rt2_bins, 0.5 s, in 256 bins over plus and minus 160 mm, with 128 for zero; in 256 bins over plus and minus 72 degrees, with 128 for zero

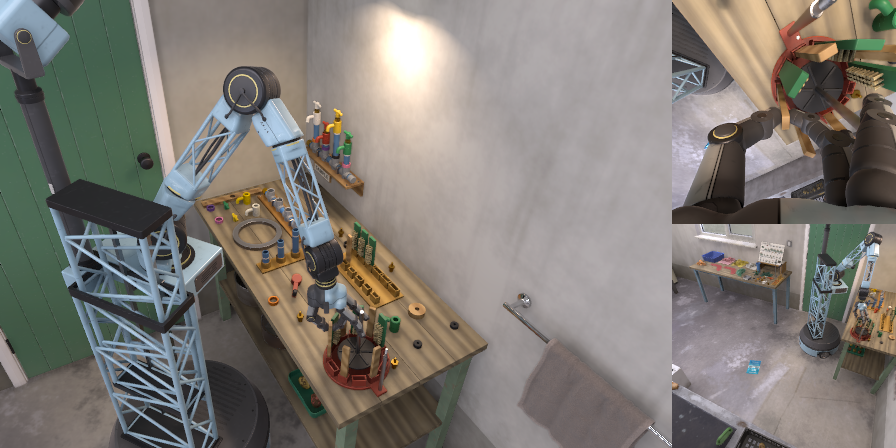R 134 -513 169, 4 -9 -99, 38 -92 10, 3, tips 0 -14 175, 30 108 170, 0 13 177, -30 95 176. Base. Camera -801 -874 1291, 75 29 -59, 39 -92 5

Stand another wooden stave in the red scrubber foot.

0 128 128 121 128 128 128 255 128 107 139 128 128 128 128 161 149 128 128 128 128 128 128
